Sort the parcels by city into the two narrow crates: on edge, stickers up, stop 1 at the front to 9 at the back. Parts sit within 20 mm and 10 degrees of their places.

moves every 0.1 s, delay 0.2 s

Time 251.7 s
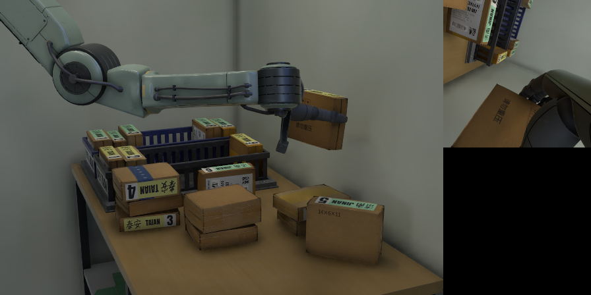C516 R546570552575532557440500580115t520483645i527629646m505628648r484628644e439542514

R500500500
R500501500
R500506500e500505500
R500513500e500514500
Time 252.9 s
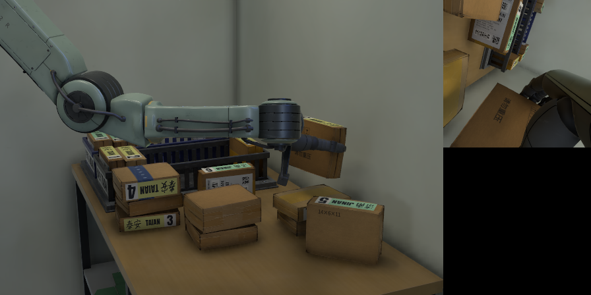C516 R546587552575533557440500580115t520484645i527629646m505628648r484628644e440559514

R500508500e500515500
hold
hold
hold
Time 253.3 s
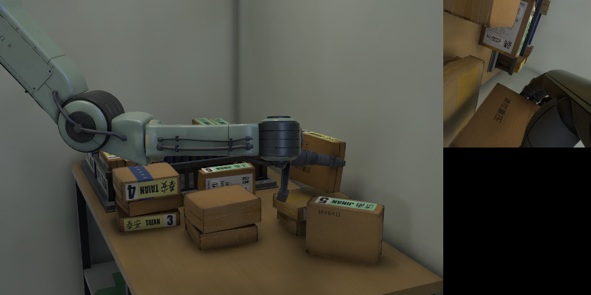C516 R546593552575533557440500580115t520484645i527629646m505628648r484628644e439565514

hold
hold
R500501500
R499502500
R499502500
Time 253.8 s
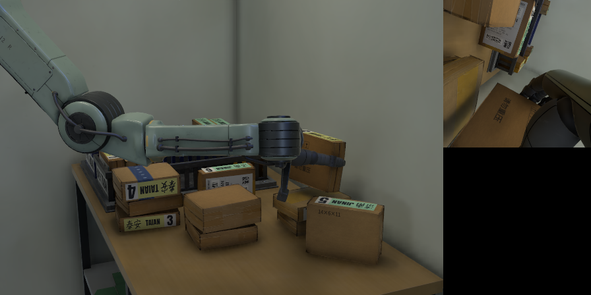C516 R546593552575533557440500580115t520484645i527629646m505628648r484628644e439565514

hold
hold
hold
R500502500
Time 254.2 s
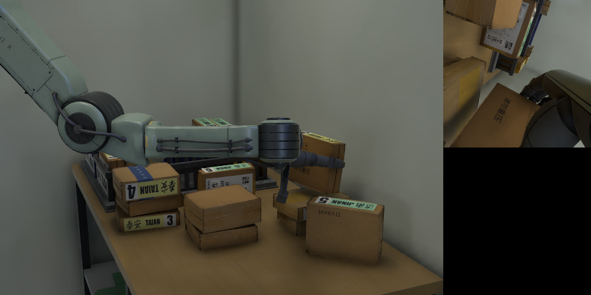C516 R546594552575533557440500580115t520484645i527629646m505628648r484628644e439565514

R500504500
R500507500500499499500
R500509500t496507501i500494502r501495502
R500507500
R500505500499500499500t497505501i500495502m500494501r501496501
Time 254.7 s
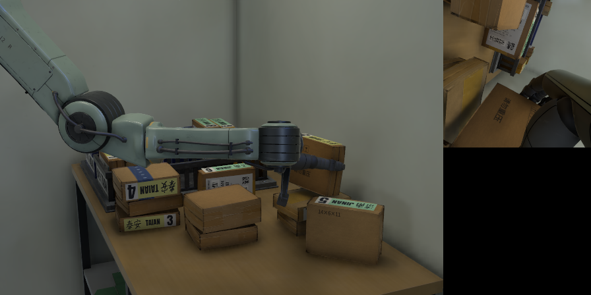C516 R546596552575532558439501579115t520484645i527629646m505628648r484628644e440564514

Rt499502500i500498500m500498500r500499500
R499500500500500500500t500499500i500500499m500501500r500500499
R498499499i500501499r500501499
R498498498t500500499m500501499r500501499
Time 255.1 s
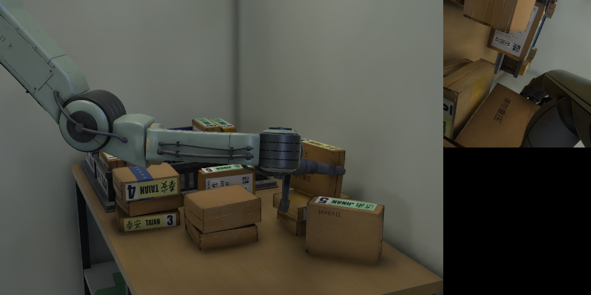C516 R546598552575532558439502579115t520483644i527630645m505629648r484628644e440564514

R497498498t500500499i500501500r500501499
R497498498t499498498i500503498m500502498r500503498
R498499499t498493496i500509494m500507494r500509494
Rt502488493i500513491m500512492
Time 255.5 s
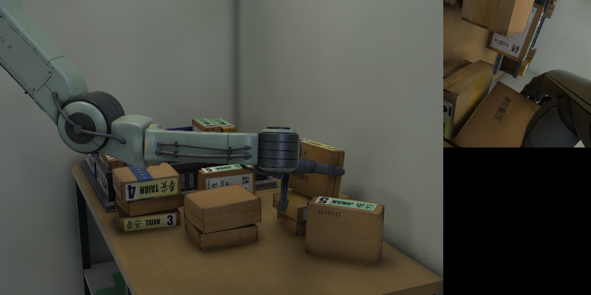C516 R545597551575532557439501579115t521481643i527632644m505630647r484630643e439565514

Rt499490495i500510494r500509494
Rt498495497i500504498r500506496
R500498500t498499500i500499501
R500493500r500502499
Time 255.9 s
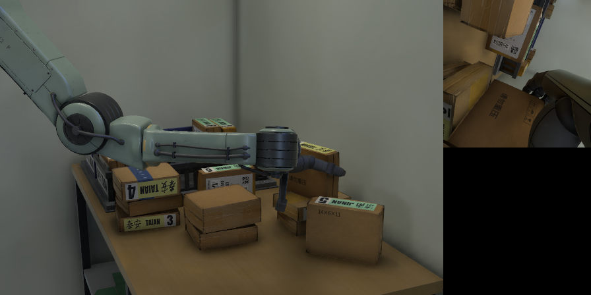C516 R545597551575532557439501579115t521469637i527644636m505642639r484640636e439565514

R499486500i500499501
R498473500499502501500
R496463500499504502500
R492466501499507503500
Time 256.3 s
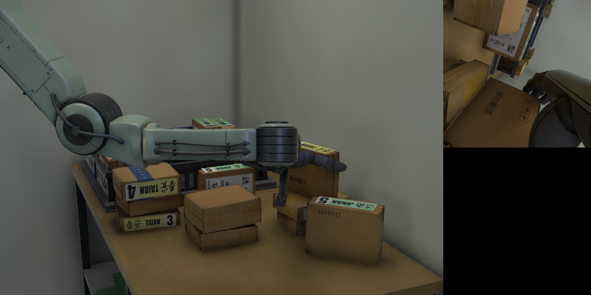C516 R545592551575532557439501579115t520469637i527643637m505643639r484643634e437567514

R488473501498510504500
R487477501497512504500
R485481501497514506500
R483487500498517508500
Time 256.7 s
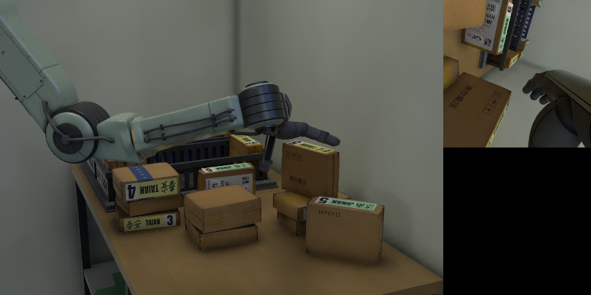C516 R540577550581539543452502588115t520469637i527643638m505643639r484643634e430573517

R480491500498519508500t500500499m500501499r500501499
R478493501498522510500t500498498i500502498m500502498r500502498
R475496501498525512500i500502499
R473498500500527513500
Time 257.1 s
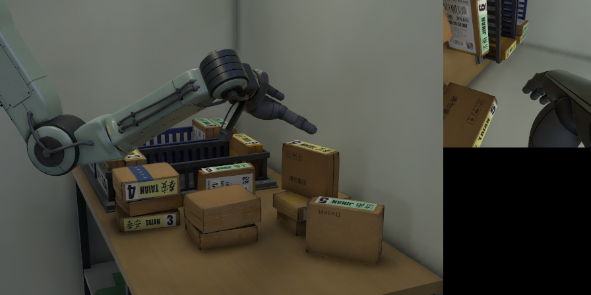C516 R532573549584552516480501598115t520470637i527643637m505644638r484644633e418580522

R473498499501528514500t500498499
R475499499503528514500
R475503499504528513500
R476514498505528513500
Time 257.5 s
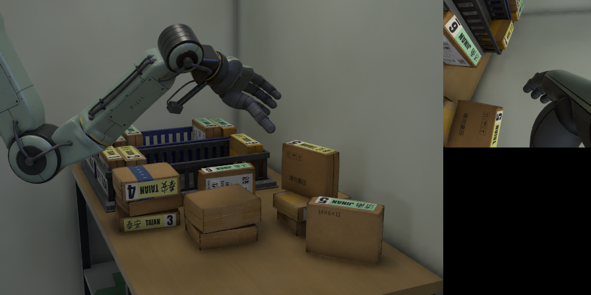C516 R519573547571569483523500597115t519468636i527645637m505645637r484645632e409584528

R476526498507528512500
R475536497508527511500
R475543497509527511500
R476544496509527509500
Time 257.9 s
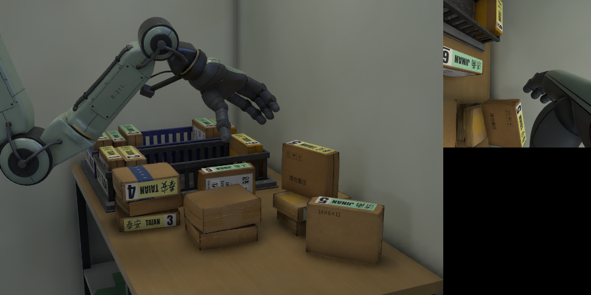C516 R509582545548581467557500582115t519468636i527645637m505645637r484645632e399587531

R478543496509526508500
R482533497508520506500
R488522498506513503500
R494511498503506501500
